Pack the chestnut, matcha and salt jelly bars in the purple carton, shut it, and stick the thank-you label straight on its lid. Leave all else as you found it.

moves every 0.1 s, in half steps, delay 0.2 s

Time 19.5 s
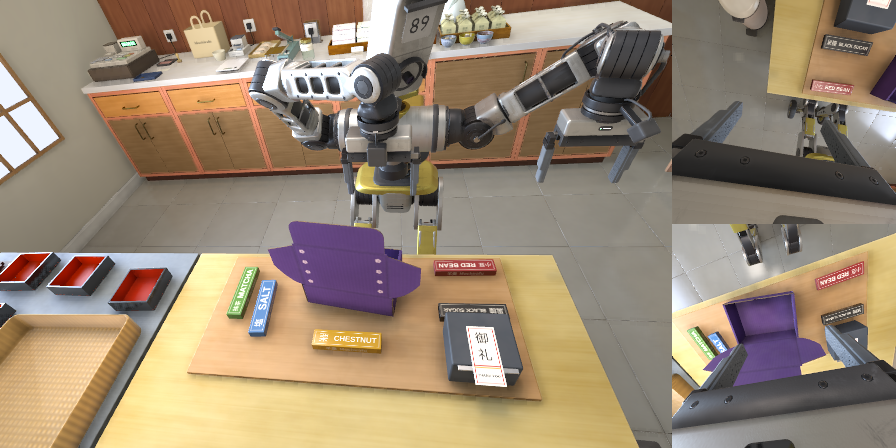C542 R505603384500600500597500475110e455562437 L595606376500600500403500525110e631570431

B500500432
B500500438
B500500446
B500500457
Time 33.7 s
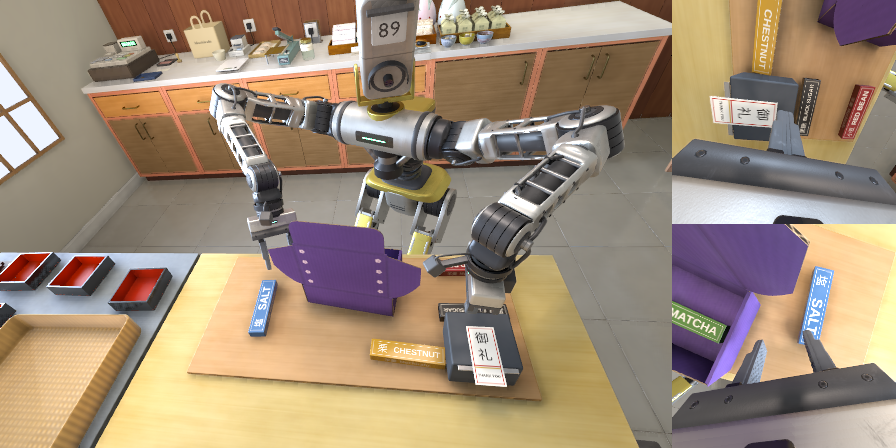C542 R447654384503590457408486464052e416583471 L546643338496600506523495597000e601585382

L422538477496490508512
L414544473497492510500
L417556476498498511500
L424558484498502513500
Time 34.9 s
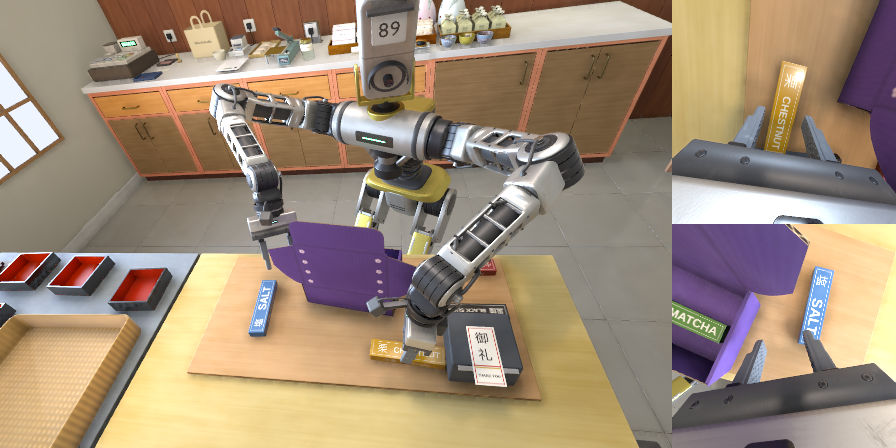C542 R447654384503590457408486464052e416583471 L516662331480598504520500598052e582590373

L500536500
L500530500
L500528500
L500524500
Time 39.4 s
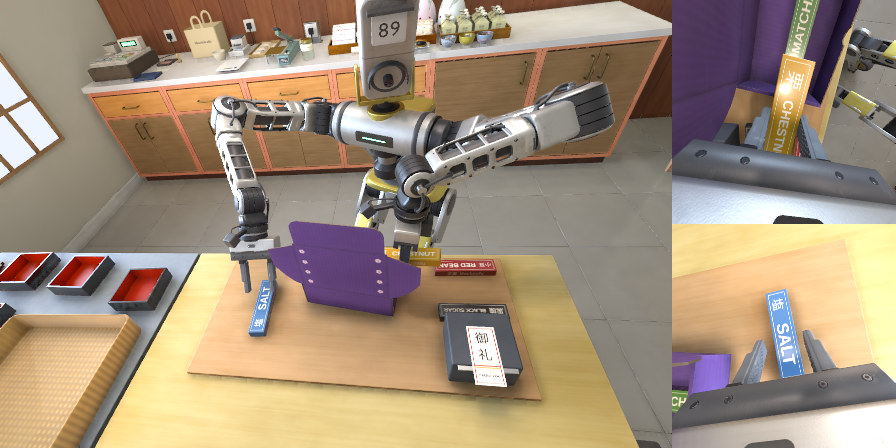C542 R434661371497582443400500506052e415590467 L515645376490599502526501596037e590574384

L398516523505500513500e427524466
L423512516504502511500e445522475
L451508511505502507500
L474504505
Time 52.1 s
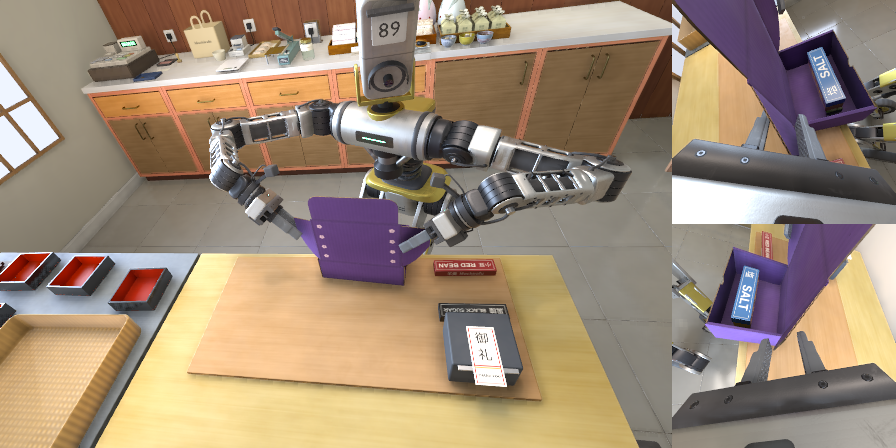C542 R462638394569566470502457410037e404610479 L521638377424565510548545575034e627622398

R503502484 L495502485
R504502475 L492500477
R503502473 L491500474
R501500472 L491502474
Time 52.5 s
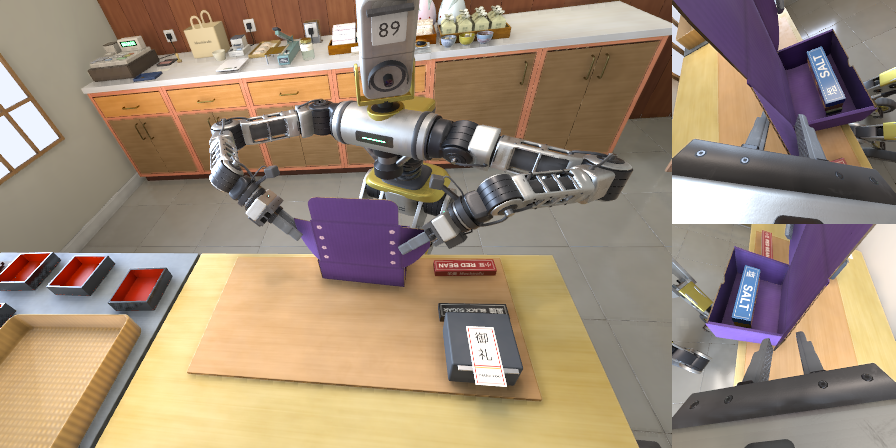C542 R462638392569566470502457410034e405610476 L521638375425565510548544575034e626619396

R498500469 L488500472
R493500468 L488500470
R489500468 L487500469
R486500467 L487500469
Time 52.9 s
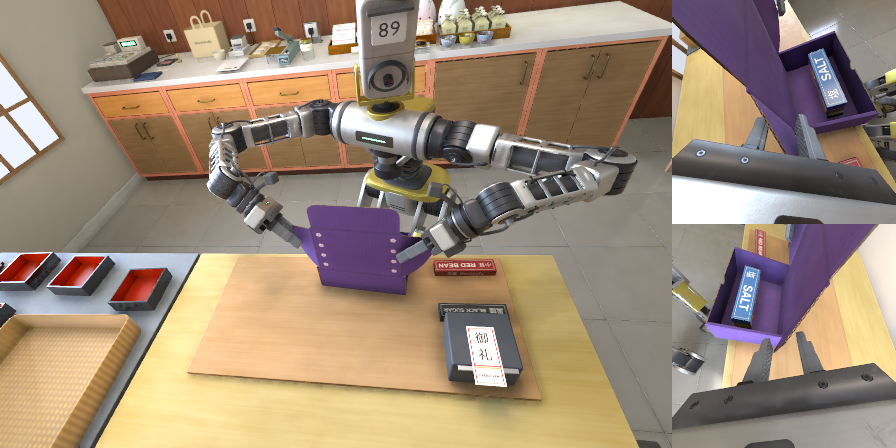C542 R462638385569566470502457410034e408611471 L518638369425565510548544575034e624612393

R486500467 L487500469
R489500468 L487502469
R489500468e516496473 L487500469
R487500469e517494471 L487500469
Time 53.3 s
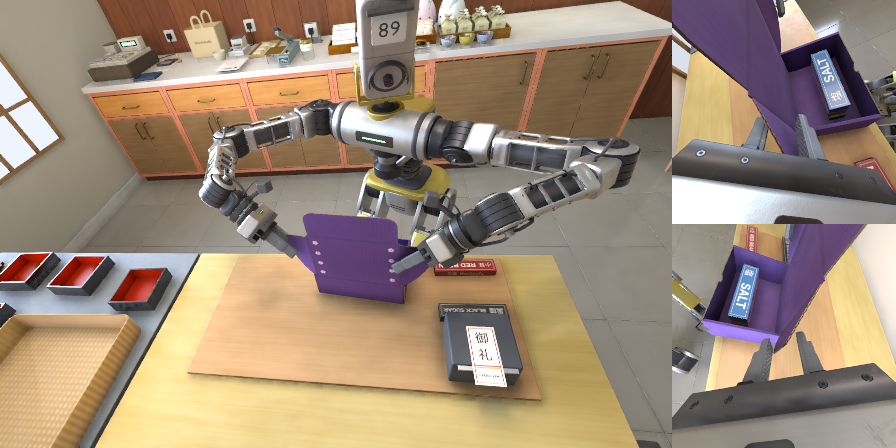C542 R459638378569566470502457410034e411611465 L515638362425565510548544575034e620605390

R485500469e518498473 L488500470
R489502476e514498480 L490500478
R496500489e507496491 L496500489
Re501500497
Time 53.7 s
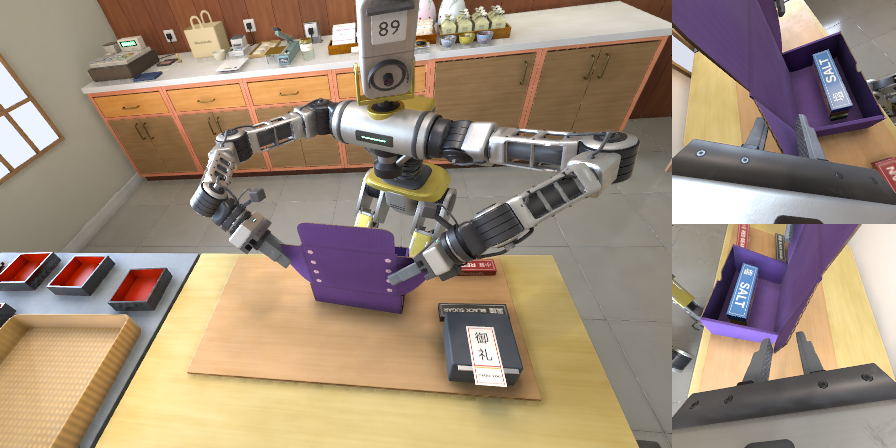C542 R457638371569566470502457410034e414610459 L513638355425565510548544575034e616600387

L500500500
hold
R500500500504508499500 L503500501506494498500
R503496501511520496500 L511496500514480497500
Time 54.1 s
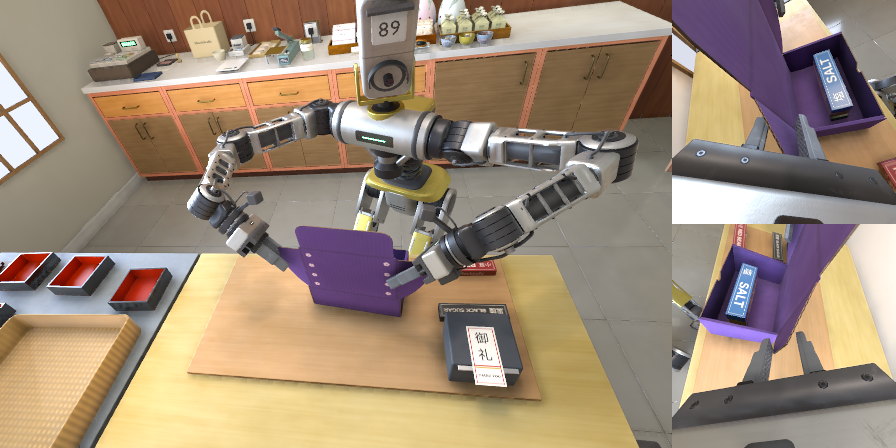C542 R457638371569566470502457410034e415610459 L512638354424565510548544575034e615600387

R503490503521534493500 L518490502521464495500
R504486505527548493500 L524484502527452493500
R505486507531556491500 L528484501531446491500
R505484507532558489500 L530484502535442492500
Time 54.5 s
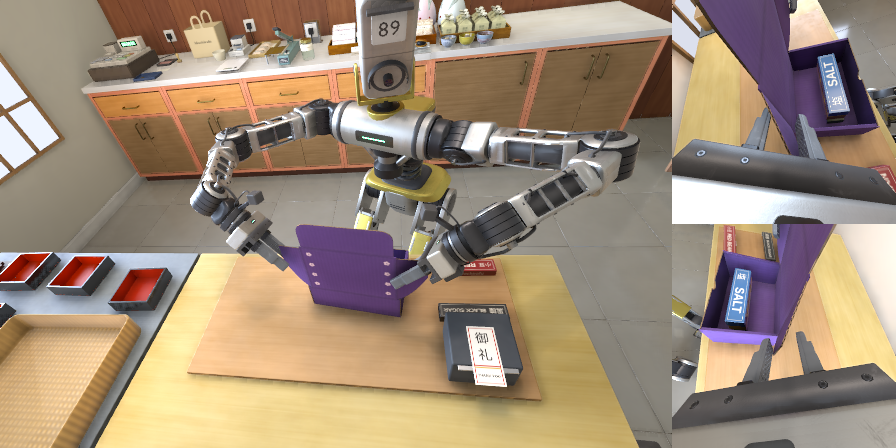C542 R457637371565567464483467407034e412607463 L515637355425566503534533588034e619602390

R505486507532558489500 L528486501535440492500e515522512
R504488505528560490500e505442520 L523488500531440491500
R503490501523562494500 L519490500526438491500
R501494496518564498500 L509492497518436491500
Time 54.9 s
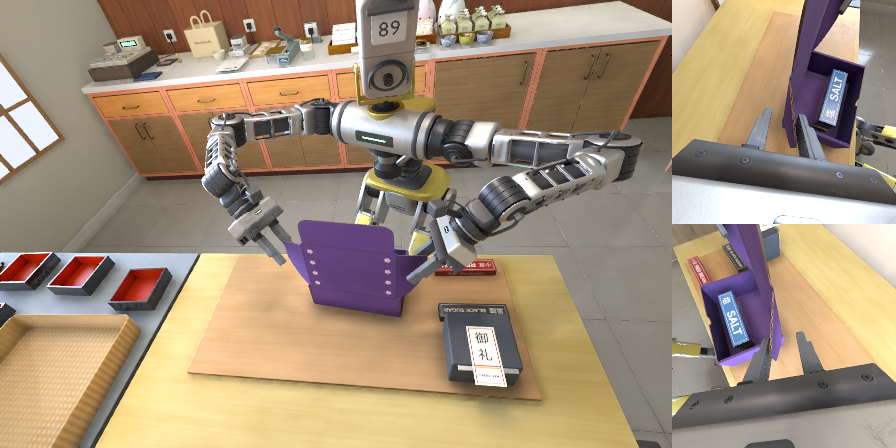C542 R458634373552572455443491419034e412596468 L521634355431572489493509599034e623606393

R501498491515566499500 L500498494512434492500
R501498491511568500500 L495500493508432493500
R503498497507568502500 L495498498506432494500
R508500504505568502500e581406495 L496498506503432497500e451410498
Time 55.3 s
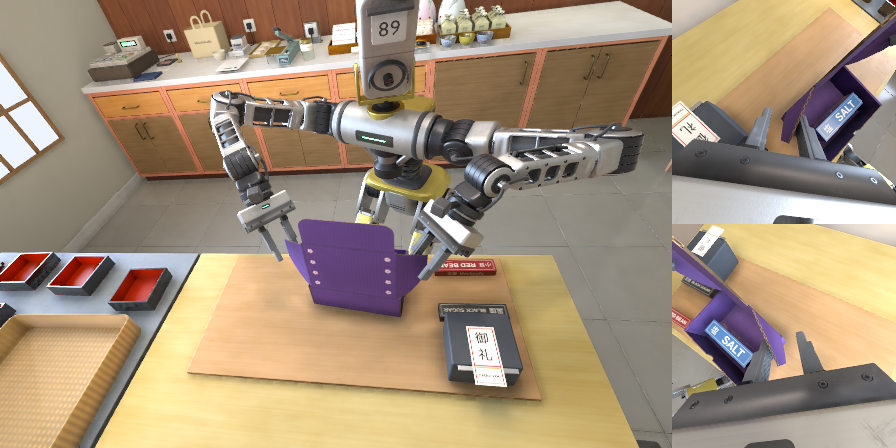C542 R458632371529578444411500454034e418581469 L523632354447578468448500585034e620595393

R510500509503562501500 L496500512502436499500
R514498514500552500500 L496502518502446499500
R517500517500538500500 L493500524502462499500
R523500517502520499500 L488500527501480502500
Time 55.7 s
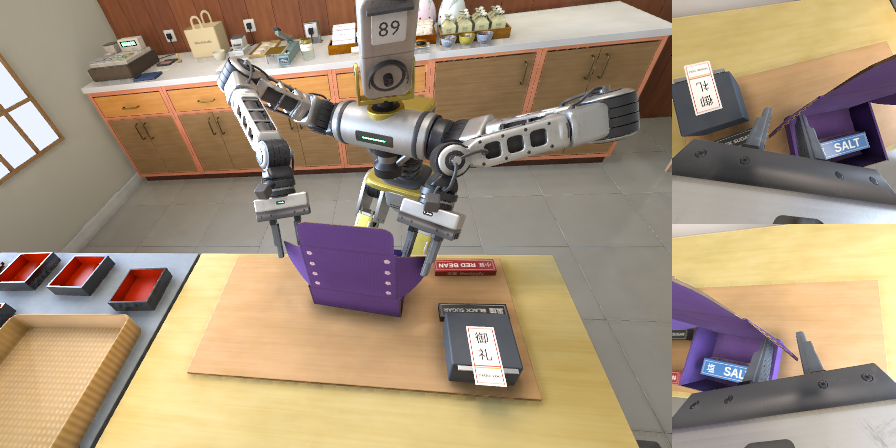C542 R460632372500580440400499500034e435563468 L522632355470580448414501551034e608576393

R530500513 L484500527501494502500
R531500510 L480500526
R532502508 L477500525
R534500505500498500500 L474502522500502500500
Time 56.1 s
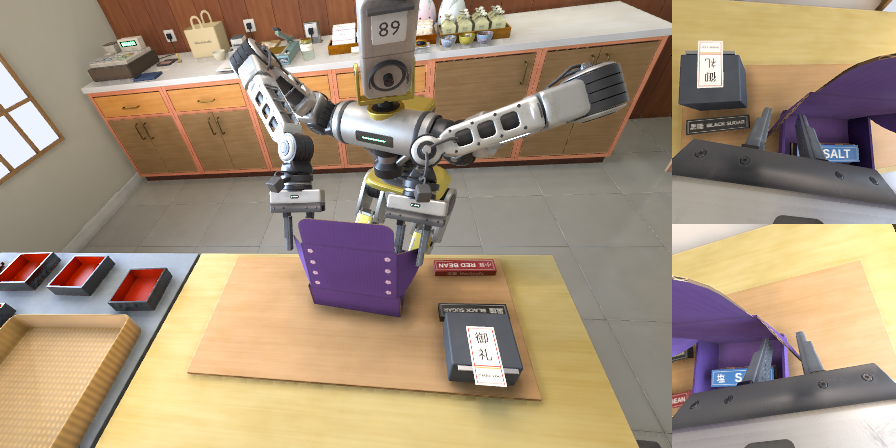C542 R465632376492580441401499513034e442559468 L519632361477580445408500540034e601569394

R530500502500492500500 L474500517500508500500
R522500503500484500500 L481500513500516500500
R515500501499482498500 L488500508501518502500
hold
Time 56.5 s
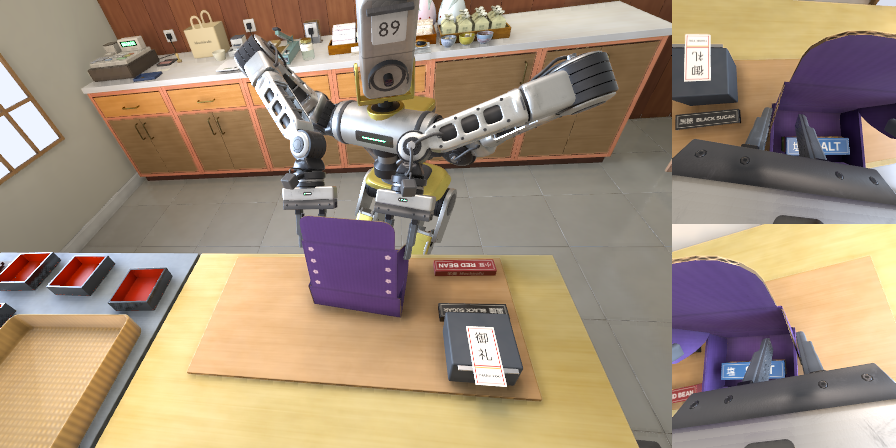C542 R472632377494580441400499509034e444558468 L514632365475580446410501543034e597567394

hold
hold
R501500502498484501500 L501500502498516501500
R498502507494466500500 L503500503497534503500
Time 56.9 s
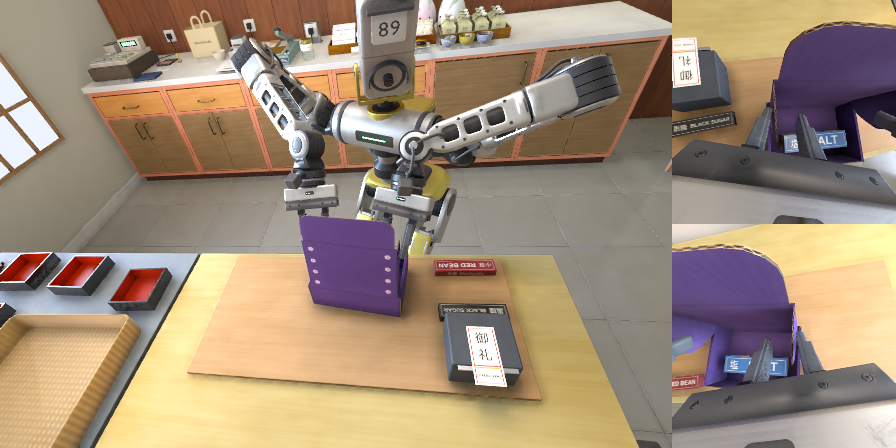C542 R473632377498580440400500503034e442559468 L513632366471580448413500549034e598568394

R497502510490450497500 L506500506494550506500
R497502510490442497500 L508500506492558507500
R494502508491438499500 L508502504492562507500
R492502507490436501500 L507502502489564506500
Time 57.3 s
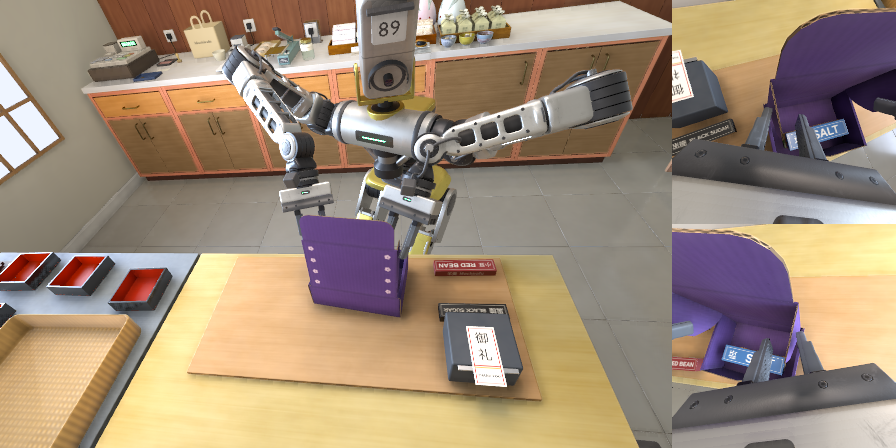C542 R473632378516577438403500475034e426569472 L514632367455577456430500571034e613582393

R491500503487436505500 L509500501486562503500
R492498501482438510500 L508498499480562498500
R494496502479438514500 L508496497476562498500
R496496501480438516500 L507496495476560498500
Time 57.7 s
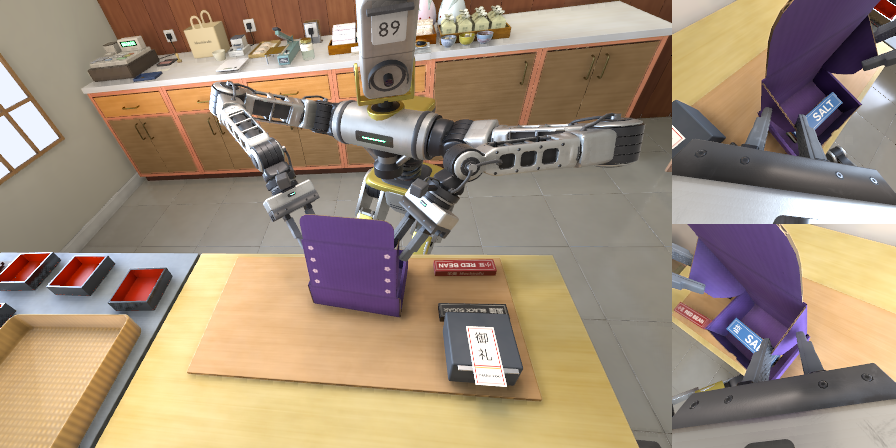C542 R470632380542573446425495434035e412589473 L516632367436573475469505595035e623602393

R492498501480438516500 L509498495475560496500
R491500499479440514500e500538477 L509498495474560499500
R491502499477440512500e505532473 L507500495473560501500
R493500498477440512500 L507502495475558502500
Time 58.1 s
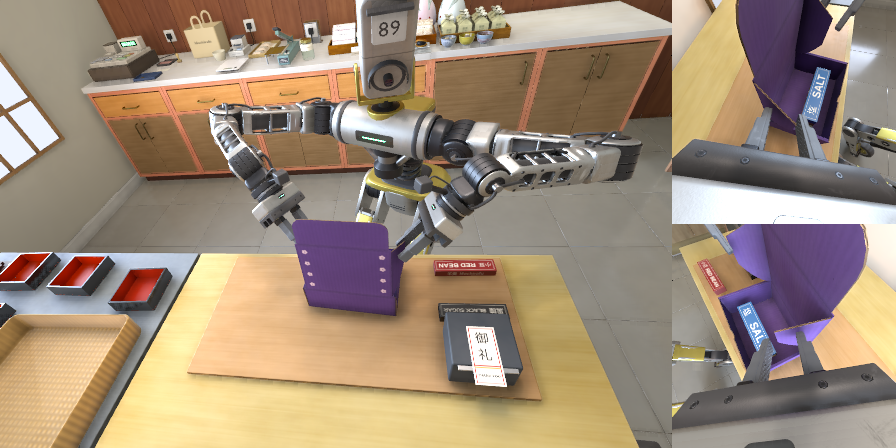C542 R469632380557571458462477410034e410599469 L518632366430571493513523596034e624607393

R496504501480448509500 L506506500480552503500
R499506509485458505500 L506508506482542504500
R504508518490474501500 L505510515489526504500
R505510521495488498500 L505510521497514503500
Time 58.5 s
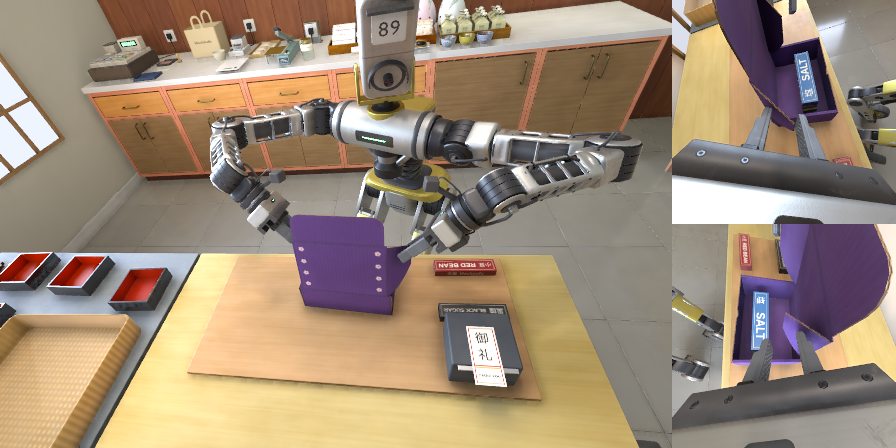C542 R467633380566570472502461408034e412605464 L519632366429569510548538579034e623605392

R503506516 L504506518
R502502506500498500500
hold
hold
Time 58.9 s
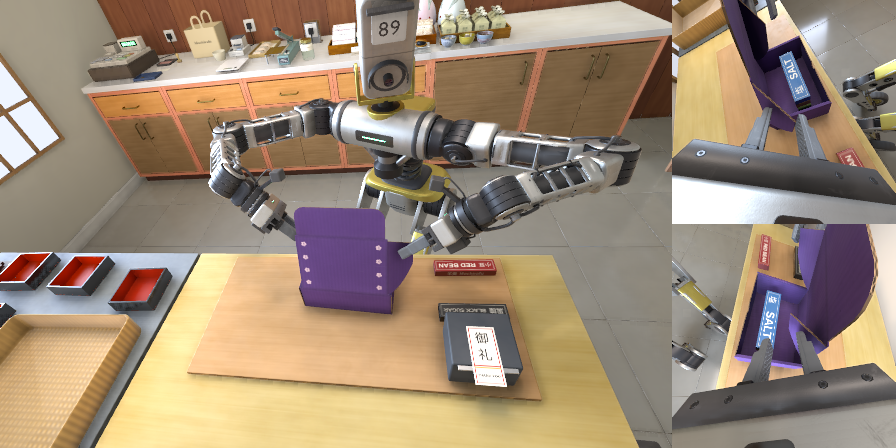C542 R468634384569568476510458410034e411607466 L521634369428568515554541573034e624608393

R484500503 L512500492
R470500504 L522498484502498499500
R461500503503502497500 L522494479510484499500
R464500500509506495500 L518492479520468497500
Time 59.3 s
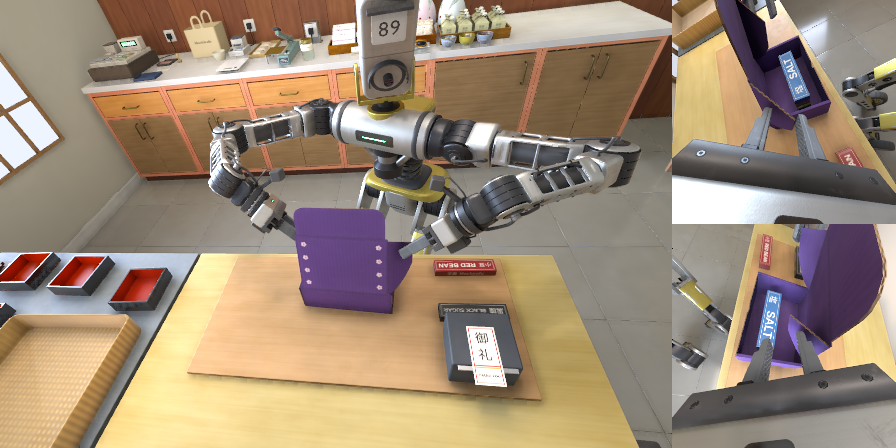C542 R465634384569569476510458410034e410607467 L522634368428568515554541573034e624610394

R471498489521512486500 L514490478530456496500
R478494478531520479500 L512488479536450494500
R484494472536524477500 L510488480536448494500
R486494473536524477500 L509488482535450496500
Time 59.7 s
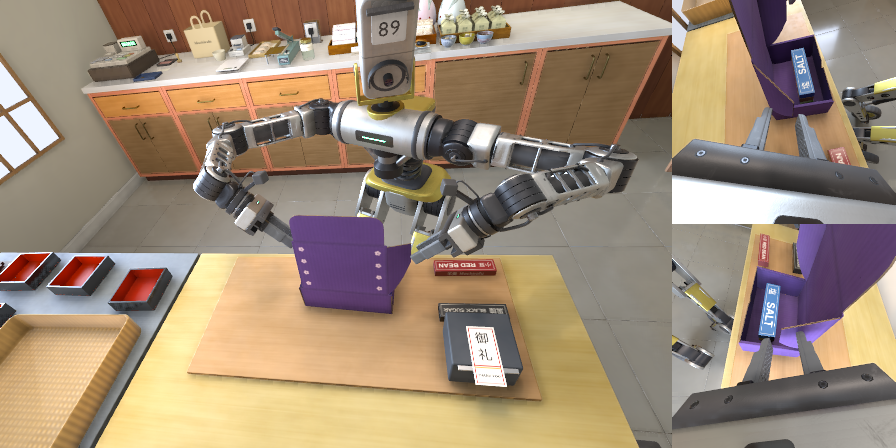C542 R458633383573565479501468405034e411609465 L526632364427568508534525591034e625615395

R490494478528518482500 L507492485528460496500
R494496483519512487500 L505494490520472497500
R497498491510506492500 L502496495510486499500
hold
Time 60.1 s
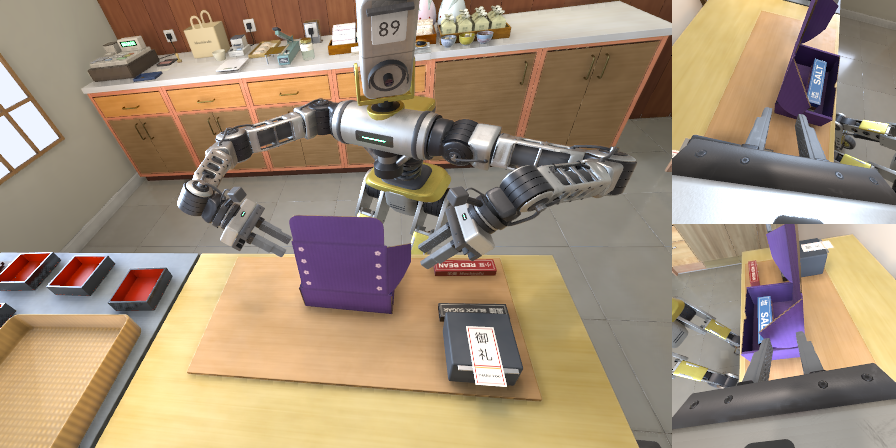C542 R456632378579559482483492402034e415610459 L528630360428569500503502600034e626615395

hold
hold
R500500500498502501540 L500500500500500500540
R500500500500500500540 L500500500500500500540
R500500500500500500537 L500500500500500500540
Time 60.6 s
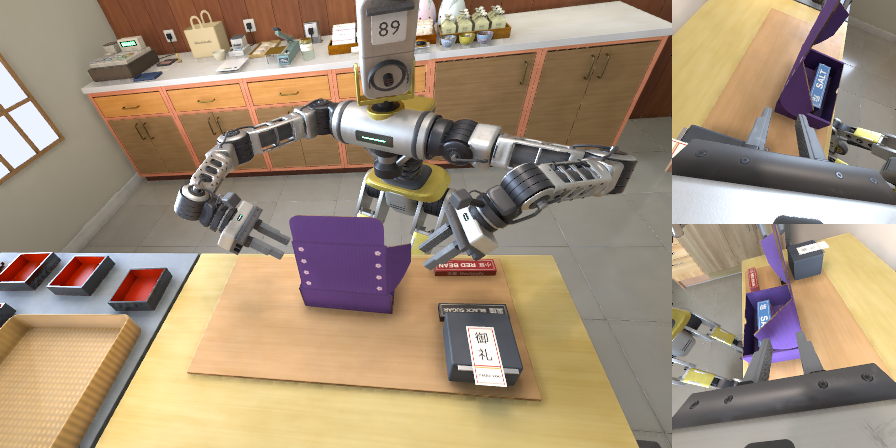C542 R456632377580557482481495402034e415610458 L528629360428570499499500600034e626615395

L500502500500500500512
hold
hold
R502502499499492503500 L496500495499500503500
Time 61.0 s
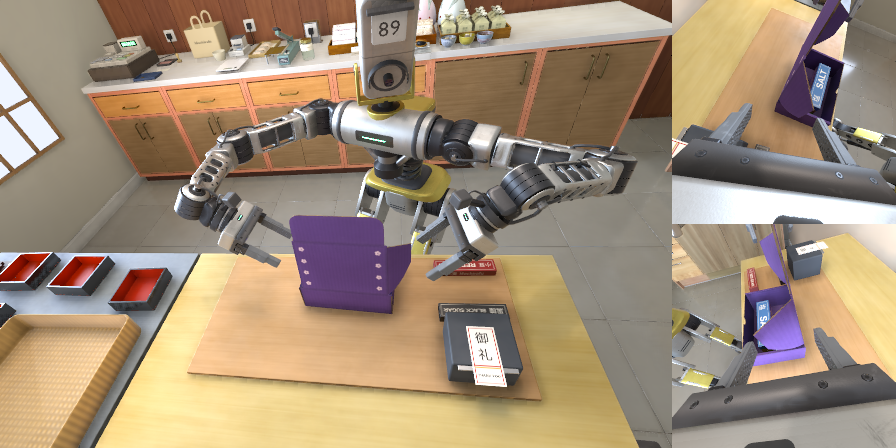C542 R456632377580557481481495402080e415610458 L528629360428570499499500600086e626615395

R504504501497480503500 L488500485496502508500
R508504499493468505500 L483502476493504511500
R510508499491462505500 L483502474489504512500
R517508500493468505500 L483502474490502514500
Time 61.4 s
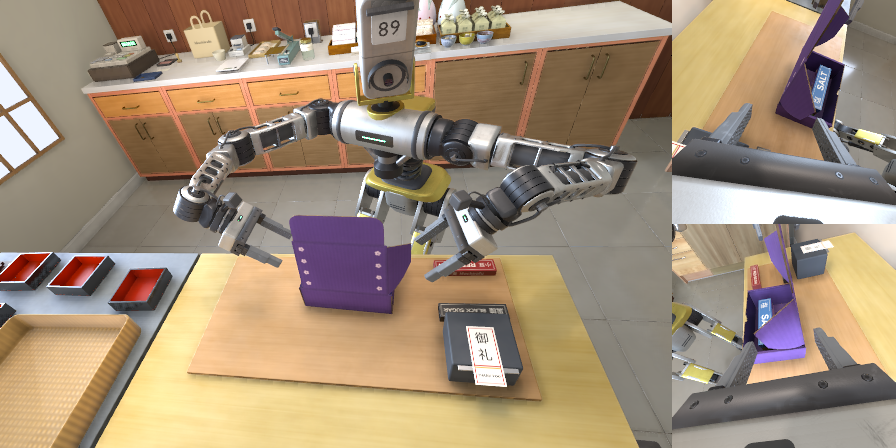C542 R456632377580558488491493401080e420610453 L526630357426567499500501600086e625614395

R526504501496484501500 L482502472490502514500
R530502502 L483502474492502513500
R529502503500500500500 L484500480493502511500
R522500503e495494504 L492500488496502506500
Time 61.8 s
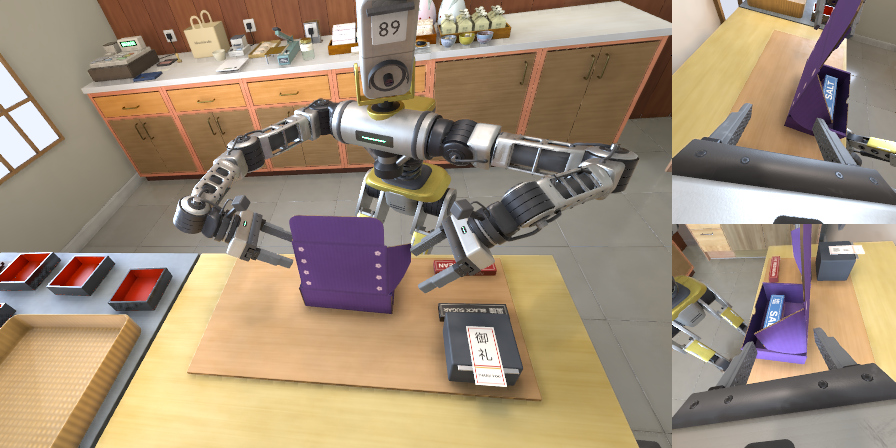C542 R461634377580560501510488401080e425610448 L522630352419559496501509600086e625612394

R511500500 L496500495
hold
L500500500
hold
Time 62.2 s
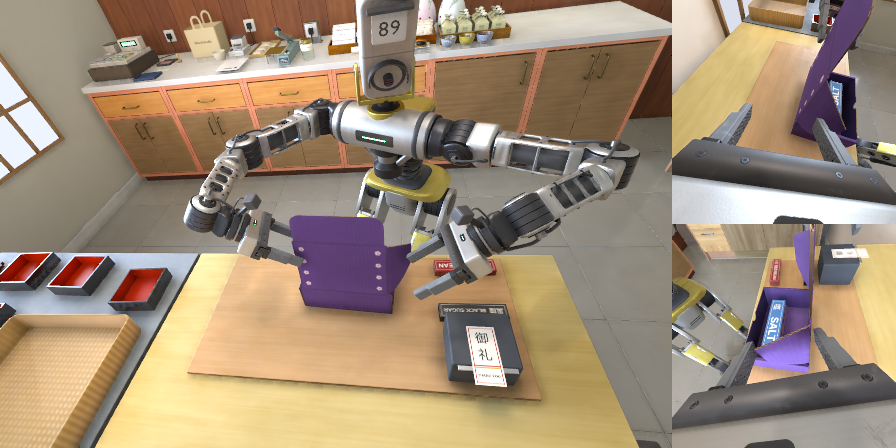C542 R464634377580560501510488401080e424609448 L521630349417556495502512599086e624611394

R500500500500502500497
R500500500500508500496
R497500499499514498500
R495498498499518498497
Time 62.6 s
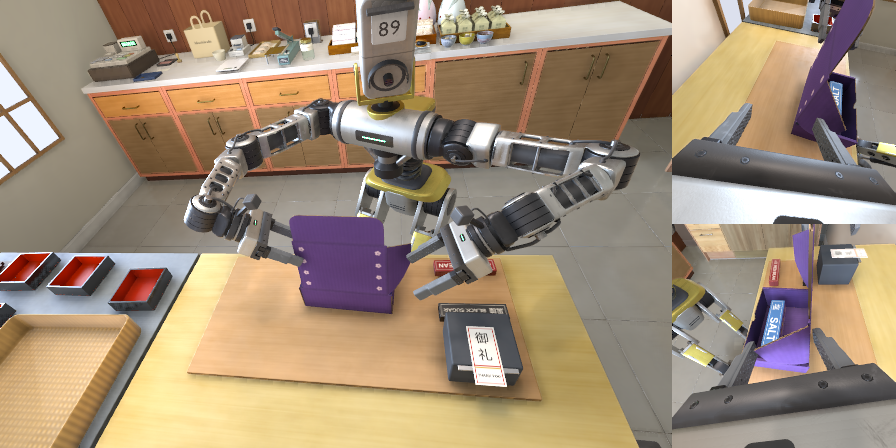C542 R464634377580560499507489401076e423609449 L521630349417556495502511599086e624611394

R495498498499520498500
R497500497499520498497
R497500499499516498500
R497500499499510498497
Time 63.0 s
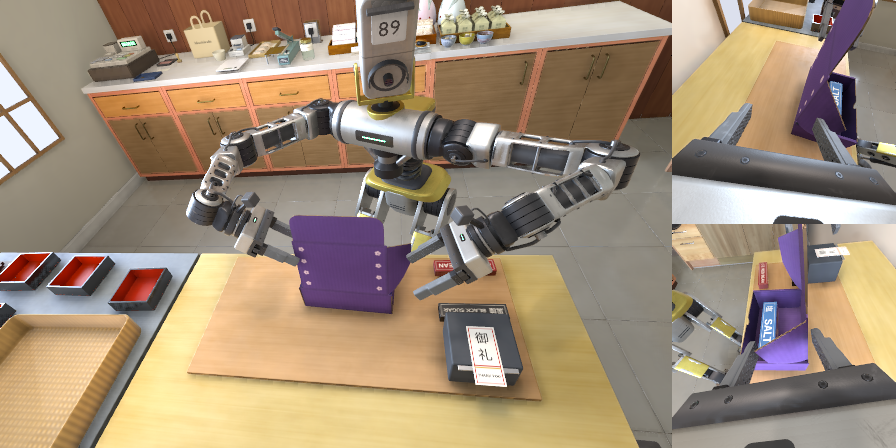C542 R464634377580559487493488401070e417610455 L521630349417556495502511599086e624611394

R497500499499506498500 L497500503
R500500500500504500497 L493502511
L489502517
R500500500500500500497 L489502517
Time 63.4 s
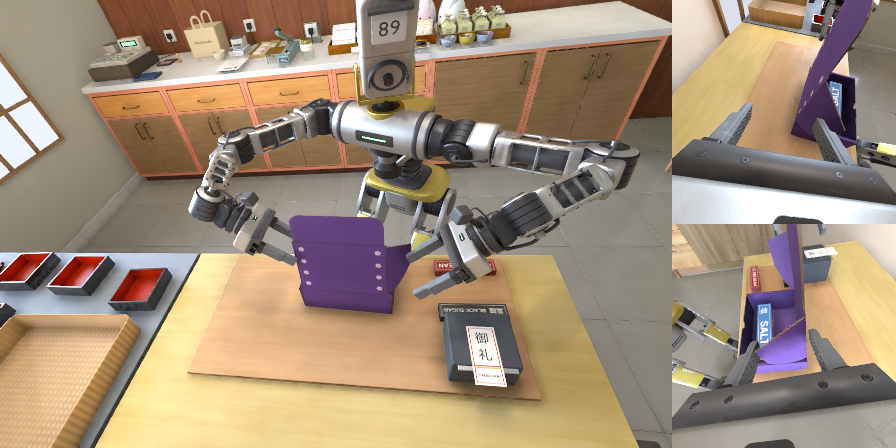C542 R463634376580558482487488402064e415610458 L520630351417556495502511599086e624611394

R500500500499504498500 L489502517
R504500499499512498500 L489502517
R506500498499522498500 L487500517498500501500
R508500499499532496500 L486500515
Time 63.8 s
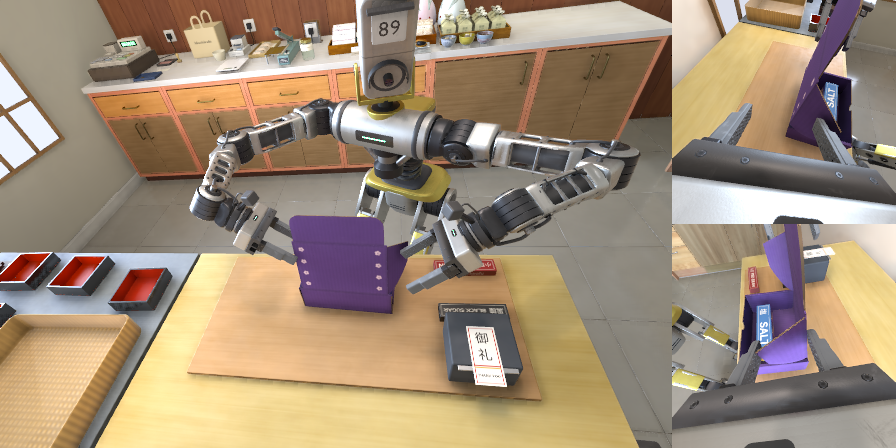C542 R464634376579557479482488402062e414610460 L518631354417556495502511599086e624611394

R508502499496534495500 L484502514498500501500
R508502499494532496500e477488542 L484502514496500501500e494500496
R508502499497526497500 L485502512
R506502500497520499500 L486502509498500501500
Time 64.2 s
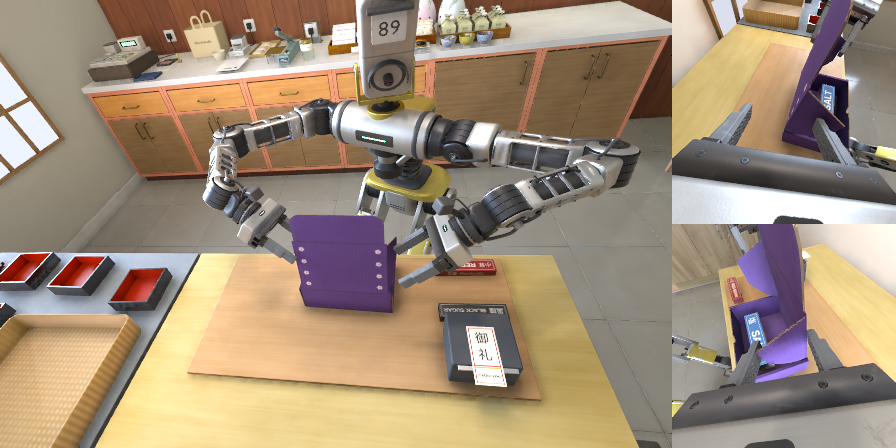C542 R465634376573554458459486410062e409609469 L514631357417555494502514599086e624610393

R503500501499512498500 L488500508
L493500505498500501500
R502500499
L500500500
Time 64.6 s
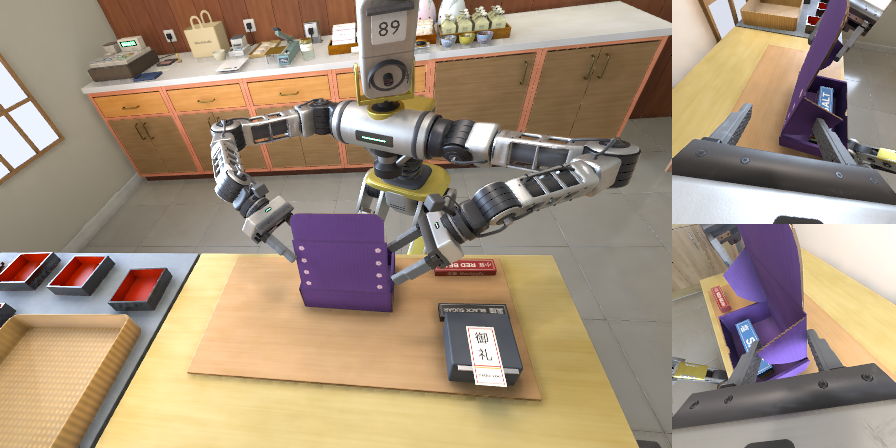C542 R466634376569553450450485415062e407608472 L512631359417555493502515599086e623608392

hold
hold
R501502504496500501500 L501500502496500501500
R503504508490500501500 L501500508489498506500
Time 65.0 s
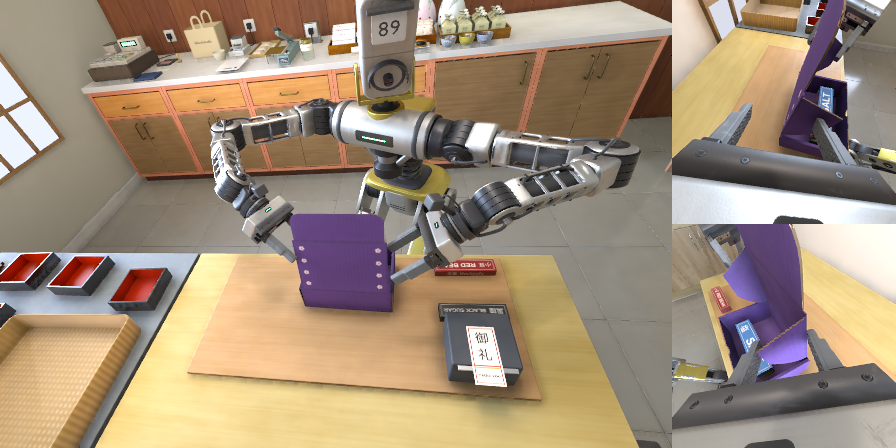C542 R466634376569553450450485415062e407608472 L512631359417555493502515599086e623609393

R503508514482500502500 L500500517482500509500
R504512518476498504500 L499502522476506511500
R503516520470498506500 L498504524470512512500
R504520522468500507500 L499508526467514514500
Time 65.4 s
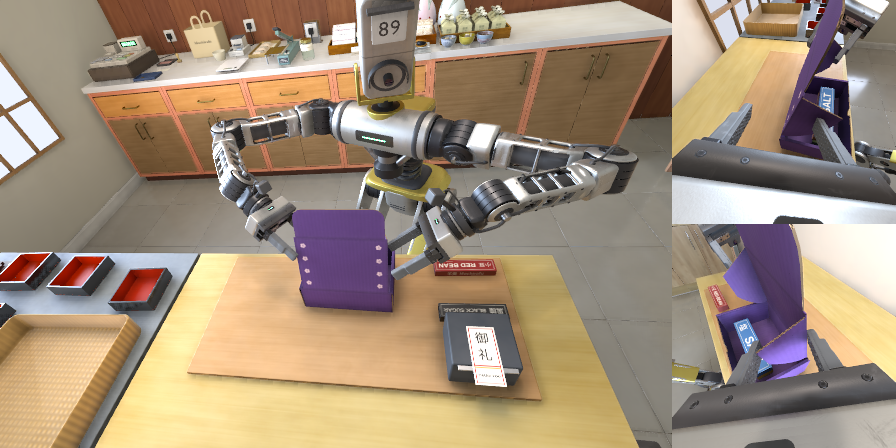C542 R466635379568547444450473417062e405611477 L512631362414549488502527596086e626616395

R499520522468500505500 L497510527466514512500
R495522521468498505500 L492510526468514511500
R491522516470500506500 L489512523469514509500
R489520512475500507497 L488512521473512507500
